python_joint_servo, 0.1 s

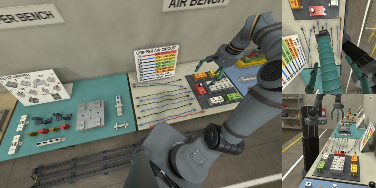R joints 17 -43 21 82 -28 93 -2, 544 113 377, 0 0 -100, 0 -100 0, 128. Torso joints 905. Base. Head 39 63. Camera -10 208 869, 36 28 -89, 62 -78 0
arm.servo_j([0.300, -0.746, 0.363, 1.423, -0.486, 1.622, -0.039])
arm.gripper.move(0.128)
torso.move(0.905)
base.move(0.000, 0.000, 0.000)
head.move(0.672, 1.099)

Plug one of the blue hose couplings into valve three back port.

arm.servo_j([0.303, -0.749, 0.358, 1.429, -0.482, 1.617, -0.036])
base.move(0.049, -0.041, 0.121)
